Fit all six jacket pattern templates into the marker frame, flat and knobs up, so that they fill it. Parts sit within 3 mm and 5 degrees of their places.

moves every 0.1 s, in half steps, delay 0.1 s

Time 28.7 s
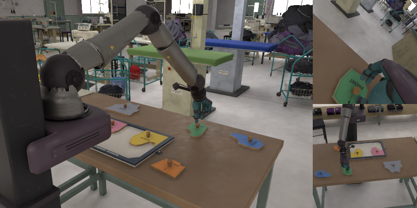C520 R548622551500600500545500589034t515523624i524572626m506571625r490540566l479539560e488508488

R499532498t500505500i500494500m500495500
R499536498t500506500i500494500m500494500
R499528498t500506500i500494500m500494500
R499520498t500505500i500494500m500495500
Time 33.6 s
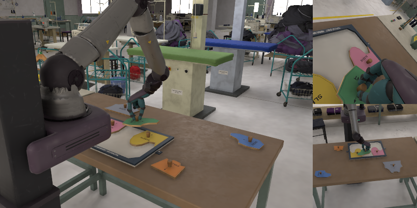C520 R474616538505600500403504524009t515534625i525558626m506558625r490541558l479538554e476493487

R398498478499426498500
R398498478500426500500
R398498478500426500500
R398498478500426500500e432500528
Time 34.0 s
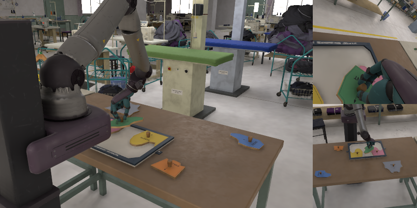C520 R456616535505600502402505481009t515534625i525558626m506558625r490541558l479538554e467493492

R396498477501426497500
R396498477502426499500
R398500478502426499500
R400508479500436500500
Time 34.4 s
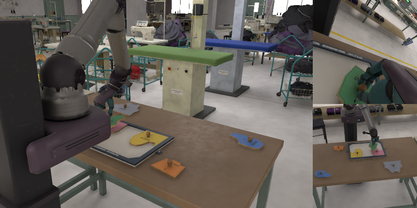C520 R439616532505600504419506441009t515534625i525558626m506558625r490541558l479538554e455492496

R406520480500448500500
R431534485500468500500
R462540490
R485532493
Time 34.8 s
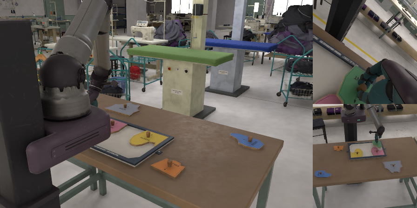C520 R425618529503600506441507420009t515534625i525558626m506558625r490541558l479538554e445495500

hold
hold
hold
hold
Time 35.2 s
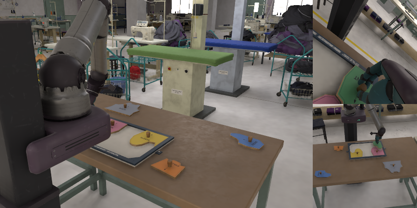C520 R421623528503600506444507417009t515534625i525558626m506558625r490541558l479538554e445498502

R499500498
R499504498497500499500
R499506498494500499500
R501510497
R498510497
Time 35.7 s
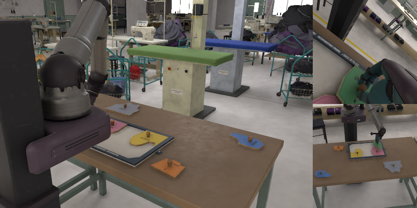C520 R421624528503600504444505417009t515534625i525558626m506558625r490541558l479538554e444499503

R494508495
R493506497499500503500
R494506499496500505500
R498510501492500506500
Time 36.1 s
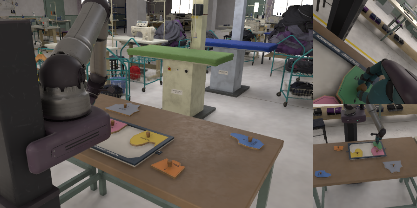C520 R421626528503600503444504417009t515534625i525558626m506558625r490541558l479538554e444501504

R500512500492500506500e500528514
R500512500493500505500
hold
hold
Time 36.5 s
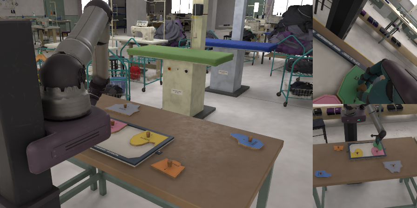C520 R421628529500600499444499417009t515533625i525558626m506557625r490541558l479538554e445504505

hold
Rt501512496i498493497m500496498
R498498497t500505499i499497499m500499499
Rt500499500i500501500m500501500
R498496497t500497500i500503500m500503500
R499496498t500496500i500505500m500505500
R499490498t500488499i501515499m500513500r500500502l500500502
